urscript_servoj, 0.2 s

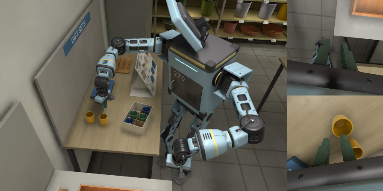R joints 101 43 -108 85 -88 70 -74, 528 -283 137, 5 2 -100, 90 43 6, 24. L joints 107 52 -113 90 95 -73 -105, 494 346 158, 0 0 -100, 63 -78 0, 24. Torso joints 510. Base. Camera 971 650 1162, -48 -57 -67, -78 63 2
servoj([1.7605, 0.7518, -1.8816, 1.4757, -1.5411, 1.2260, -1.2994]) # right
rq_move(200) # right
servoj([1.8692, 0.9018, -1.9727, 1.5648, 1.6600, -1.2776, -1.8297]) # left
rq_move(200) # left
set_torso([0.510])
set_base([0.000, 0.000, 0.0000])

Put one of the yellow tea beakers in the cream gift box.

servoj([1.7182, 0.7191, -1.9151, 1.4287, -1.5388, 1.1777, -1.3117]) # right
servoj([1.8633, 0.8988, -1.9742, 1.5593, 1.6612, -1.2752, -1.8322]) # left
set_torso([0.511])
